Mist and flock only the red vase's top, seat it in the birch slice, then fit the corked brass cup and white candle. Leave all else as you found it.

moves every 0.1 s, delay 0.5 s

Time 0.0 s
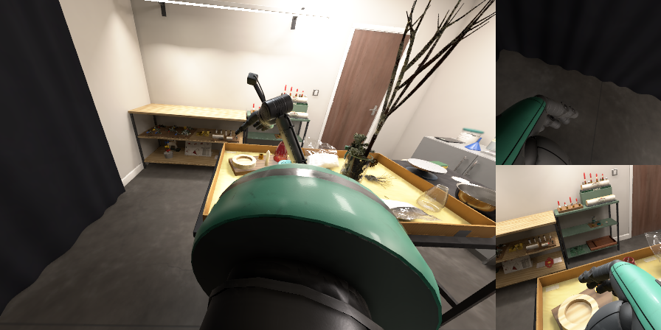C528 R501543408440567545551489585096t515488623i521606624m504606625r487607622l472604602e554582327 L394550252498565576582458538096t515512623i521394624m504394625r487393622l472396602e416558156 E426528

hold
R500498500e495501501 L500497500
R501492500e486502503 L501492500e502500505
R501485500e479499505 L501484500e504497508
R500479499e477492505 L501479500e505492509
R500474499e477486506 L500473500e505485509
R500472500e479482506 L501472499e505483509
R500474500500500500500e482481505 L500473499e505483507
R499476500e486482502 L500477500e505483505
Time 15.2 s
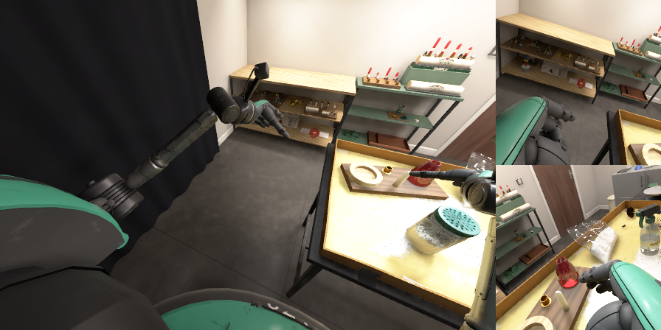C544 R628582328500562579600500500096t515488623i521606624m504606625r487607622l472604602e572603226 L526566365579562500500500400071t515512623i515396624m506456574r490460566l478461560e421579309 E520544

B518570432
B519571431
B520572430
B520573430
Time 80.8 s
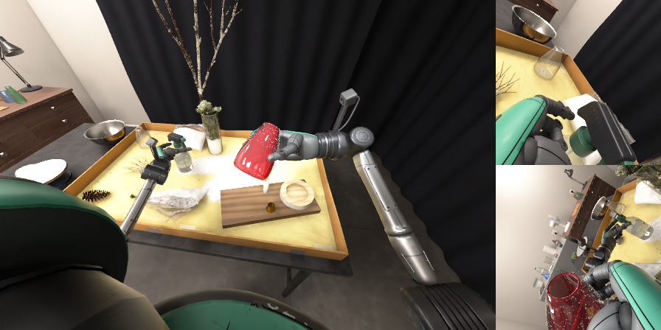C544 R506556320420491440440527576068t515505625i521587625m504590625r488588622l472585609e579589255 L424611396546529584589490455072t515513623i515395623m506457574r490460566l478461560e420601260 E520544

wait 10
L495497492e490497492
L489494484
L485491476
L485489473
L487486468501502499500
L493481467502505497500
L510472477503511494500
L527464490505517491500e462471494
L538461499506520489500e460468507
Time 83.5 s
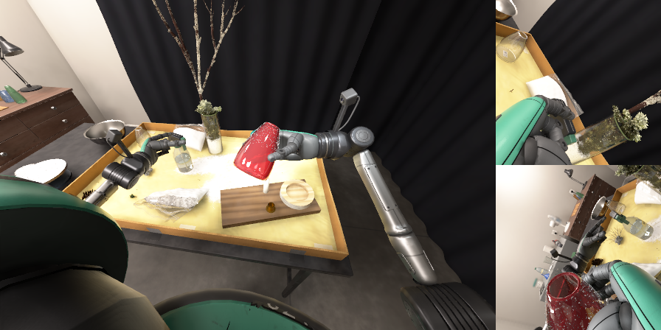C544 R506556320420491440440527576068t515505625i521587625m504590625r488588622l472585609e579589255 L438584378578506562562481424072t515513623i515395623m506457574r490460566l478461560e389578250 E520544

L540521525502511508500
L533532526501506512500
L527540527501503514500
L524546527500500516500
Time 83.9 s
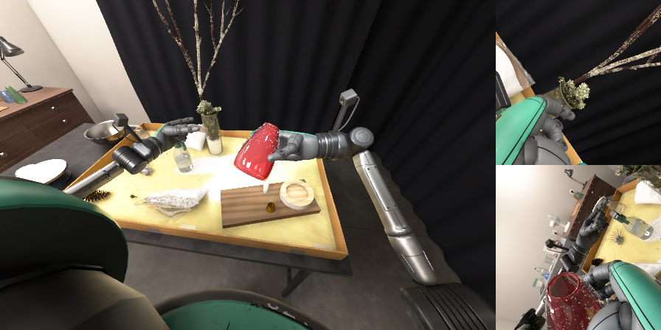C544 R506556320420491440441527576068t515505625i521587625m504590625r488588622l472585609e579589255 L455573380591494540538482409072t515513623i515395623m506457574r490460566l478461560e384569263 E520544

L523548527500499516500
L523549526500498517500
L523549526500498517500
L522547526500499516500
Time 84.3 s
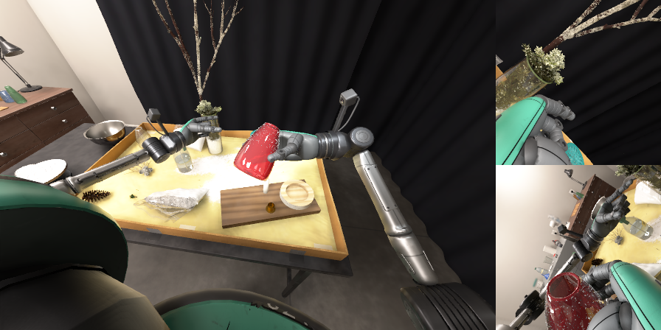C544 R506556320420491440441527576068t515505625i521587625m504590625r488588622l472585609e579589255 L473580388597501524524488404072t515513623i515395623m506457574r490460566l478461560e388565282 E520544

L521544524500499515500
L517535519500499513500
L513525513500499509500
L507512507500499505500
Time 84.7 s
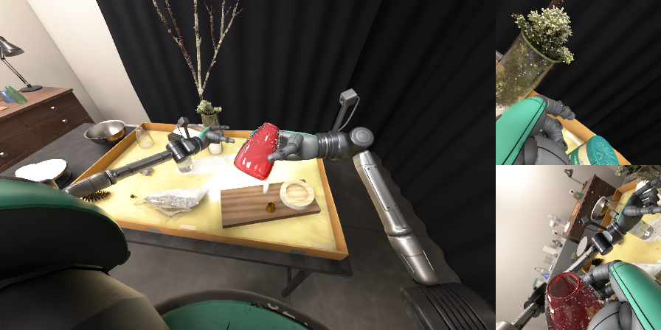C544 R506556320420491440441527576068t515505625i521587625m504590625r488588622l472585609e579589255 L482599399595520524526493404072t515513623i515395623m506457574r490460566l478461560e399569294 E520544

L503505502500499503500
hold
hold
Rt502523498m501492500r499496500
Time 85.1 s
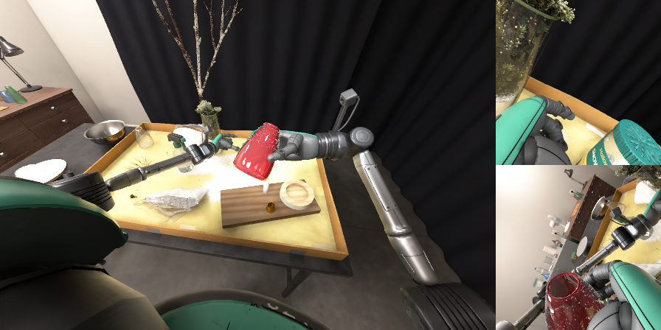C544 R506556320420491440440527576068t515505625i521587625m504590625r488588622l472585609e579589255 L489617408589538525527498404072t515513623i515395623m506457574r490460566l478461560e412573303 E520544

hold
hold
Lm500500501
Li502500500m500499509r500501503l501501501
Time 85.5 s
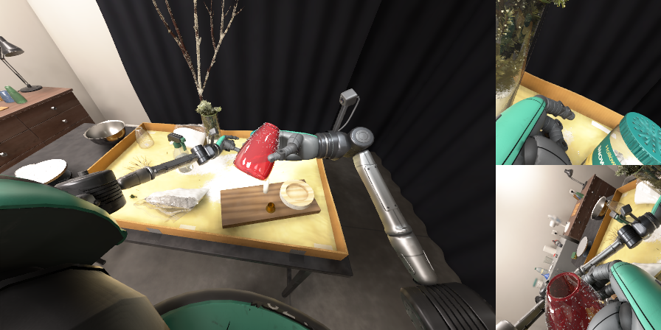C544 R506556320420491440440527576068t515505625i521587625m504590625r488588622l472585609e579589255 L491621410587542526528500404072t515513623i515395623m506457574r490460566l478461560e415574305 E520544

Li504500501m499491530r499500522l501503512
Li505499501m498464546r497477548l499492536
Lm498442539r497446550l495461546
Rt500522498r501496500 Lm499449519r498436529l492435528
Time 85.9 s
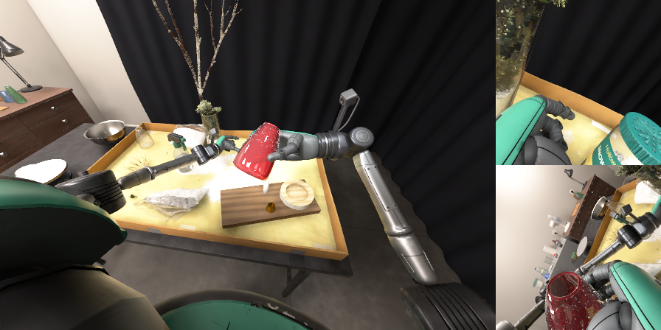C544 R506556320420491440440527576068t516506624i521587625m504591626r487588622l472585609e579589255 L491621410587542526529500404072t515513623i515395623m506457574r490460566l478461560e415574305 E520544

Li501499500m500474502r500461507l494446505
Lm500490499r500481498l499476495
Lr500493499l500492496
L504500501m500497500
